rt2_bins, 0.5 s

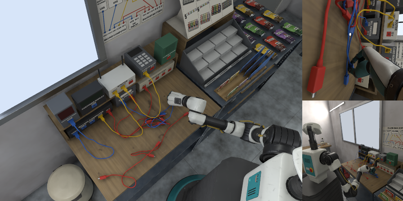R 469 -442 844, 25 -66 -71, 93 36 0, 0, tips 15 35 124, 17 56 126, 7 44 66, -9 40 58, -21 39 53. Base. Camera 398 256 1967, 14 -49 -86, -94 -35 5

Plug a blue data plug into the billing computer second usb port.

0 128 128 128 128 128 128 204 127 110 131 126 148 131 128 129 131 128 128 131 127 128 130 128 128 128
